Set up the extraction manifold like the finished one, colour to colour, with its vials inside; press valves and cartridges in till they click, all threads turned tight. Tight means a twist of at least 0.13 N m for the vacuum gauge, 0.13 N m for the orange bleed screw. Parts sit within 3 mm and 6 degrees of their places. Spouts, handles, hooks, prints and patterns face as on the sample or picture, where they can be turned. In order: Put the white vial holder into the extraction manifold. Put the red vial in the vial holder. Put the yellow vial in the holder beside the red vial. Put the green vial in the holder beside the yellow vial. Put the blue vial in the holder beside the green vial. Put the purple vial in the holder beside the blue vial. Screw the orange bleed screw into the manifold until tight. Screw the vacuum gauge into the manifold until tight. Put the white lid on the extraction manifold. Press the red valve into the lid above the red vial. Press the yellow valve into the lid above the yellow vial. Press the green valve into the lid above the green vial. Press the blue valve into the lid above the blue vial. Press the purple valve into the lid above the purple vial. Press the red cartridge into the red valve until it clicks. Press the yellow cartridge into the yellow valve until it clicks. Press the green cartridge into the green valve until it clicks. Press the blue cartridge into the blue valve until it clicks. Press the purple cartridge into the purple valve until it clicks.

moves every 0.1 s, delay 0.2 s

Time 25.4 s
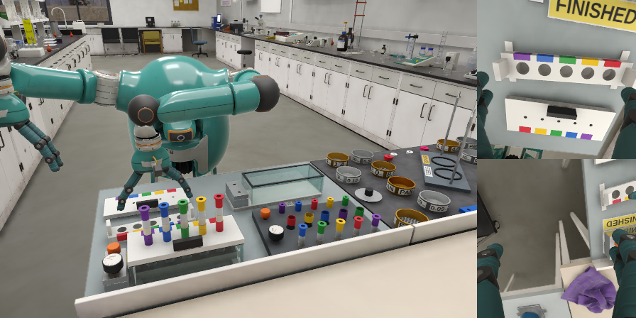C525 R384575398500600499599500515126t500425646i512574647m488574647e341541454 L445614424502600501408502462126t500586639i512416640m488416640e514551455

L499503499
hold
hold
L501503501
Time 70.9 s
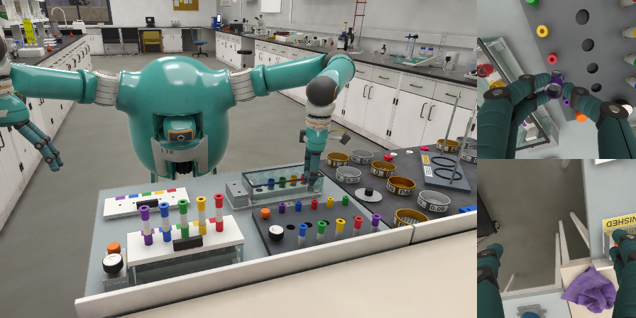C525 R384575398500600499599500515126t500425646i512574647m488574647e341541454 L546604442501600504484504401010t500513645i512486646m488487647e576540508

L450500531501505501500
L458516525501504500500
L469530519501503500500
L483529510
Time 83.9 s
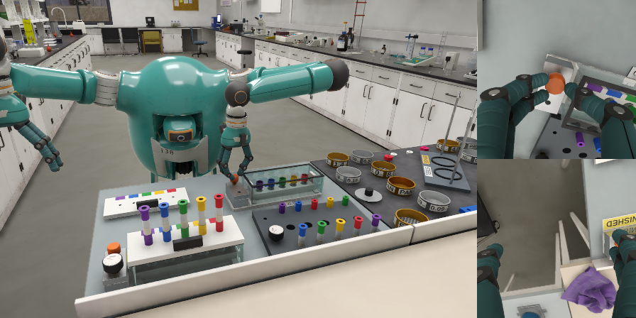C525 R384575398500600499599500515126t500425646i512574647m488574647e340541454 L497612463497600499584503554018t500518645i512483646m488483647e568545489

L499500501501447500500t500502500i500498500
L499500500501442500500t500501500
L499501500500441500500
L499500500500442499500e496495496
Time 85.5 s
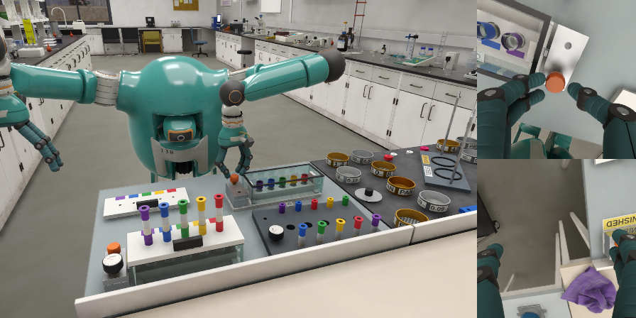C525 R384575398500600499599500515126t500425646i512574647m488574647e340541454 L496611463502600503426503433026t500522645i512479646m488478647e563538487

L501500500500441500500
L501500500500442500500
L501500500501441500500e501496504
L501500500501441500500
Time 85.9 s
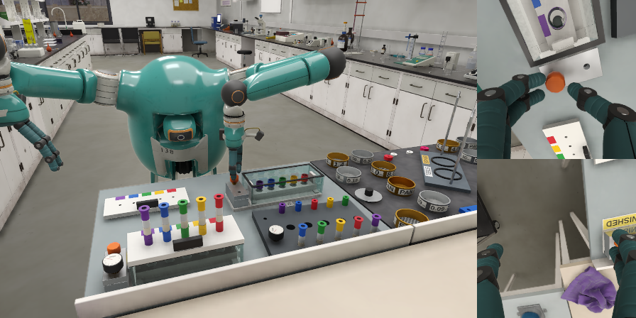C525 R384575398500600499599500515126t500425646i512574647m488574647e340541455 L496611462499600503514503401026t500522645i512479646m488478647e564536488

L501500501500442500500
L501500501500442499500e501495504
L501500501500443499500
L500501501500452500500
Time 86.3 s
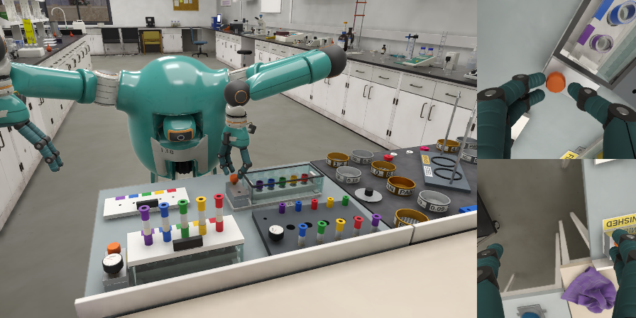C525 R384575398500600499599500515126t500425646i512574647m488574647e340541454 L497611463497600502579503439026t500522645i512479646m488478647e565535490

L500502501500464500500
L500504500500480500500
L500505500
hold
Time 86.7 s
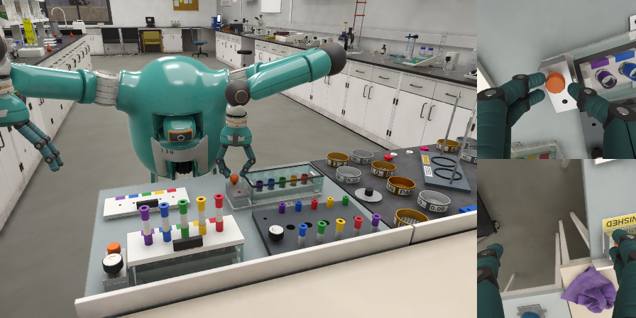C525 R384575398500600499599500515126t500425646i512574647m488574647e340541454 L497612463497600500600503498026t500522645i512479646m488478647e565534491

hold
hold
Lt500495500i500504500m500506499
hold
Lt500495500i500504500
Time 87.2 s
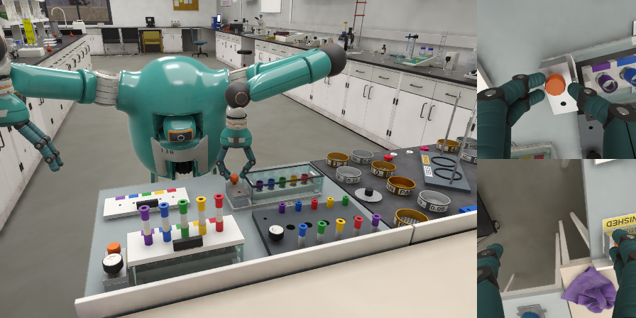C525 R384575398500600499599500515126t500425646i512574647m488574647e340541454 L497613463497600500600503500026t500522645i512479646m488478647e565534490

L500500500500503500500t500495500i500504500m500505500
L500501500500513500500t500501500i500504500e499497500
L499501500500526500500t500497498i500502499m500502499
L499501499500542500500t500488495i500508497m500507497
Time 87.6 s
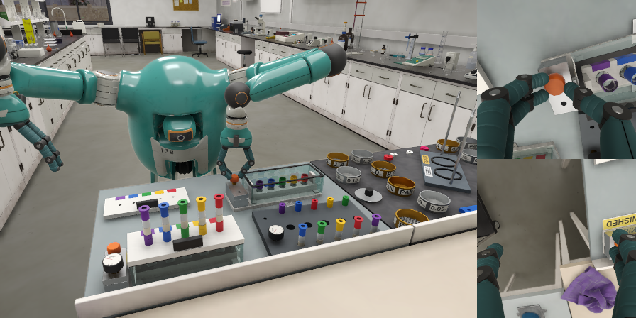C525 R384575398500600499599500515126t500425646i512574647m488574647e340541454 L497613463497600500600503496017t500517646i512483647m488484647e565534490

L500501499501553500500t500483493i500510496m500509496
L499501499500558500500t500483493i500510496m500509496e499503496
L498501500500559501500t500484493i500511496m500511496
L498501501500559500500t500482492i500513495m500512495
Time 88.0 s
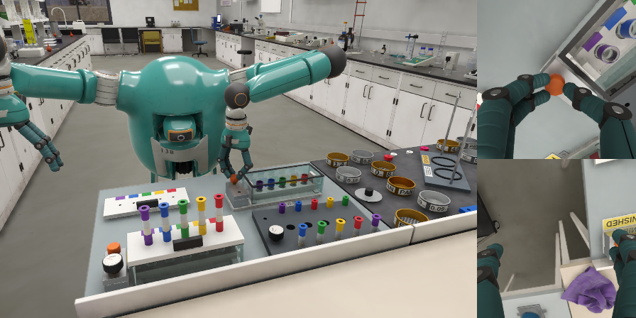C525 R384575398500600499599500515126t500425646i512574647m488574647e340541454 L497613462498600503577503436014t500516645i512485646m488485646e564535489

L498501501500558500500t500480491i500514494m500514495e498503495
L498501501500559500500
L499501502500559500500m500513495
L499501502500559501500e499503498
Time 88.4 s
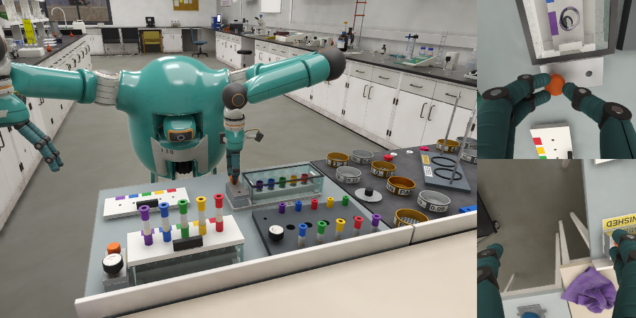C525 R384575398500600499599500515126t500425646i512574647m488574647e340541454 L496613462500600504500504400013t500515645i512485646m488486646e564537487

L499501502500559501500
L500501502500559500500
L500501502500559500500e501502499
L500501502500559500500
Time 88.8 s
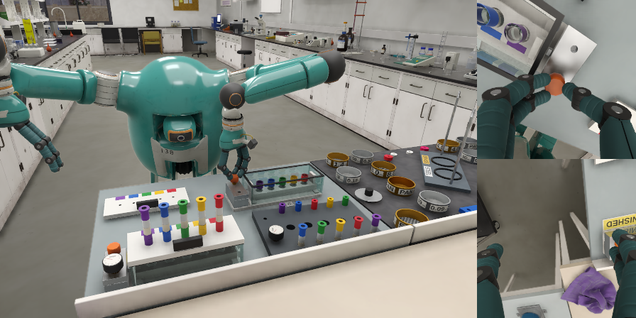C525 R384575398500600499599500515126t500425646i512574647m488574647e341541454 L496613463502600503423503437013t500515645i512485646m488486646e563538486

L501501502499559500500
L501501502500559500500e503502502
L501501502500559500500
L502501501500559500500
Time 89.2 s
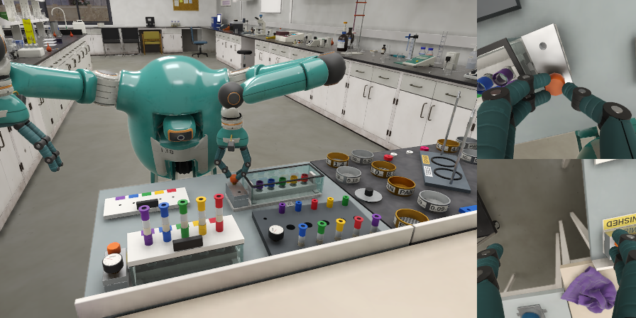C525 R384575398500600499599500515126t500425646i512574647m488574647e340541455 L496613463503600500402503519013t500515645i512485646m488486646e564540486

L502501501500559500500e505503504
L502501501500558500500
L502501500500559500500e504503504
L502501500500559500500
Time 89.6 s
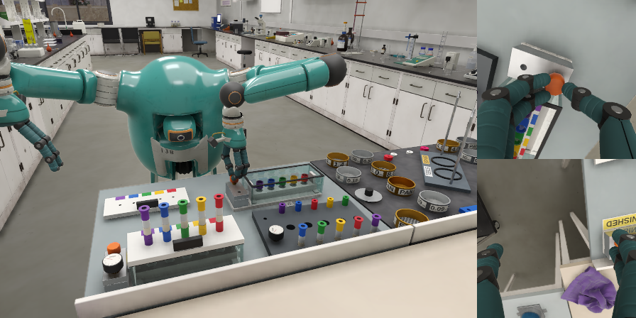C525 R384575398500600499599500515126t500425646i512574647m488574647e340541455 L496613464501600498462502592013t500515645i512485646m488486646e565541487

L502501499500558501500e504502505
L502501499500558501500
L501501499500557500500
L501501499500548500500e501502501
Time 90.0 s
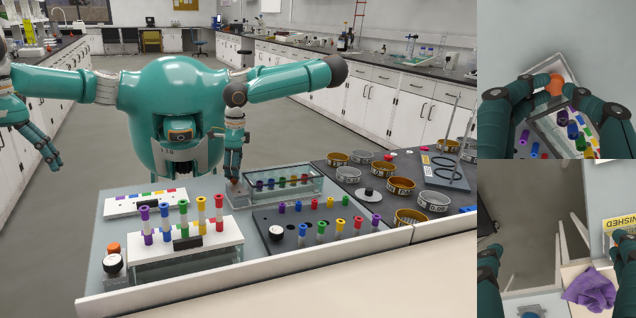C525 R384575398500600499599500515126t500425646i512574647m488574647e340541454 L497613463499600498536502593013t500515645i512485646m488486646e566542489

L500501499500536500500
L500501499500520500500
L500501500500507500500
hold
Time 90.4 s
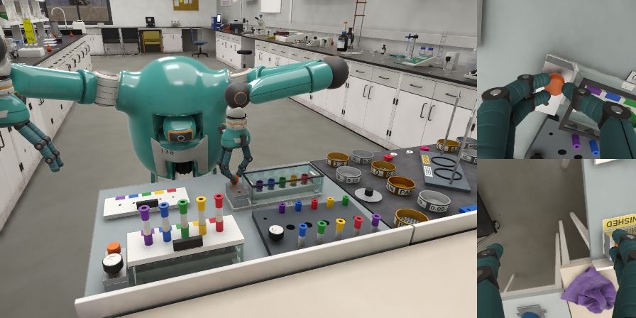C525 R384575398500600499599500515126t500425646i512574647m488574647e341541454 L497613463498600499585502552013t500515645i512485646m488486646e567543489

hold
L500500500t500490496i500507497m500507497
L500499500t500499500i500501500m500501500
L500497500t500502500i500499500m500499500
L500496500500497500500t500503500i500498500m500498500
L499496501500487500500t500503500i500496500m500497500
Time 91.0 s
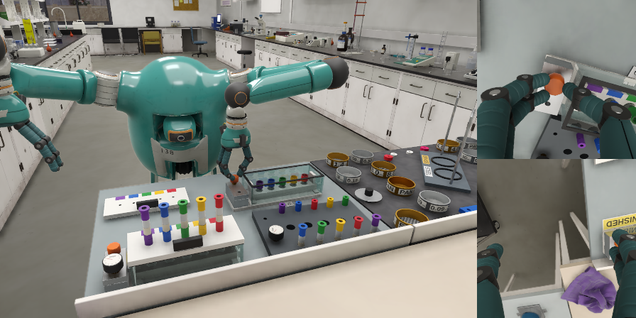C525 R384575398500600499599500515126t500425646i512574647m488574647e340541454 L497613463498600499586502551015t500516645i512484646m488484646e567543489

L499497501500475500500t500504500m500496500
L499499500500462500500t500504500m500496500e498496499
L499500500500451500500i500498500
L499500500500446500500
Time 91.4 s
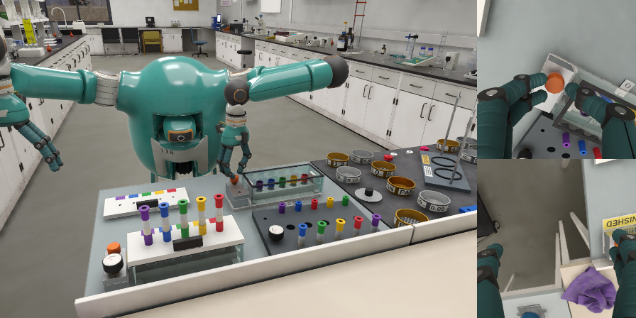C525 R384575398500600499599500515126t500425646i512574647m488574647e341541454 L497612463498600498563502578023t500521645i512480646m488481646e567542490

L499500501500446500500e496496497
L499500500500445500500
L499500500501445500500e496495497
L499500500501446500500
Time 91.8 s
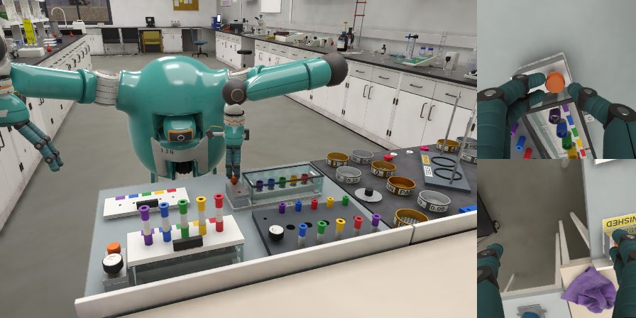C525 R384575398500600499599500515126t500425646i512574647m488574647e340541454 L496611464500600497497503600026t500522645i512479646m488479646e566541489

L499500499500446500500
L499500499500445500500e496496497
L500500499500444500500
L500500499500445499500
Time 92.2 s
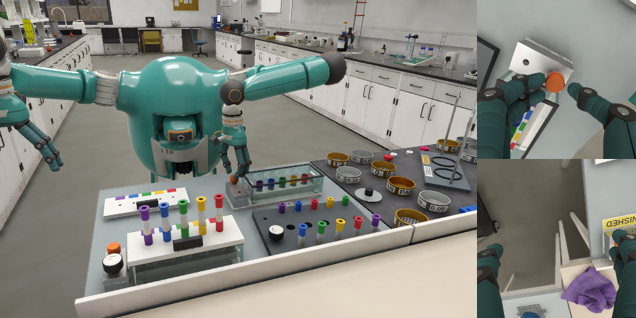C525 R384575398500600499599500515126t500425646i512574647m488574647e341541454 L496612463502600499425502567026t500522645i512479646m488479646e565540487

L500501499501445499500e498496498
L500500499500445500500
L500499499500446500500
L500500499500446500500e499496501
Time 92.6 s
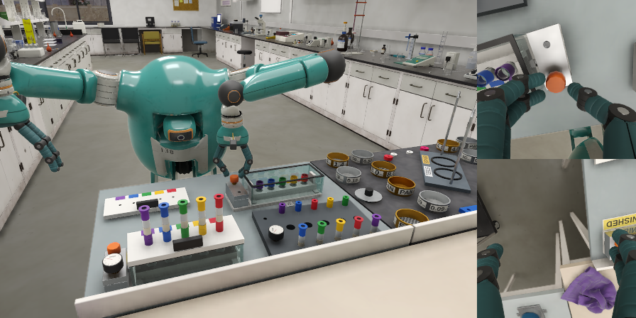C525 R384575398500600499599500515126t500425646i512574647m488574647e340541455 L496612463503600501401503490026t500522645i512479646m488479646e563538486

L500500499500445500500
L501500500500445500500
L501500500500445500500e501497503
L501500500501445500500
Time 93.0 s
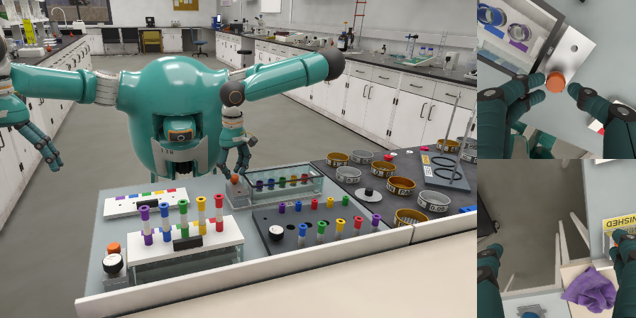C525 R384575398500600499599500515126t500425646i512574647m488574647e341541454 L496611463501600503439503421026t500522645i512479646m488479646e563536487

L501500499501445500500e499494503
L501501500500445499500
L501500500500446499500
L501500501500446500500
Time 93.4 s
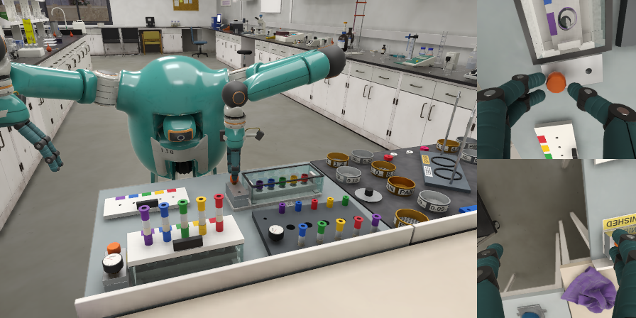C525 R384575398500600499599500515126t500425646i512574647m488574647e340541454 L496612462499600503527503404026t500522645i512479646m488479646e563534488

L501500501500446500500e502495505
L501500501500445500500
L500499500500447500500
L501501501501456500500
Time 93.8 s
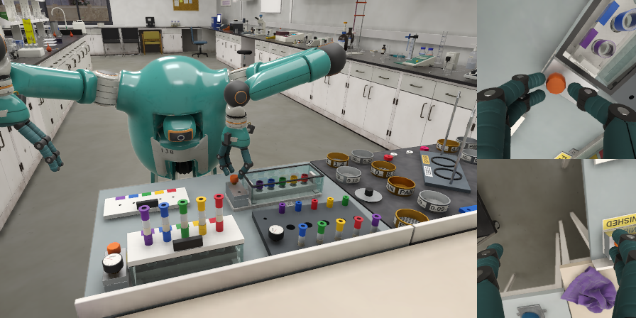C525 R384575398500600499599500515126t500425646i512574647m488574647e340541455 L497612463497600502588503453026t500522645i512479646m488479646e564533490

L501502501500466500500e498497501
L500504500500481500500
L499504500
hold
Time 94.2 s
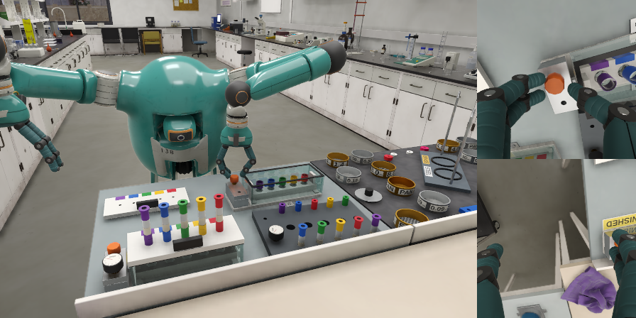C525 R384575398500600499599500515126t500425646i512574647m488574647e340541454 L497612463497600500600503500026t500522645i512479646m488479646e564532491

L500501500
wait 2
Lt500497500i500503500m500503500
Lt500496500i500504500
Lm500504501
